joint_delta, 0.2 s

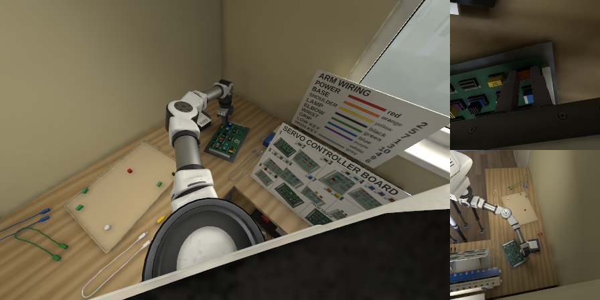R joints -8 89 111 53 78 73 -93, 878 -191 47, 0 0 -100, 77 -64 0, 18. Torso joints 688. Base. Head -15 55. Camera 240 -19 688, 55 -15 -82, -26 -97 0

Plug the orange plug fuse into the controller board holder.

R504499499492497506505515
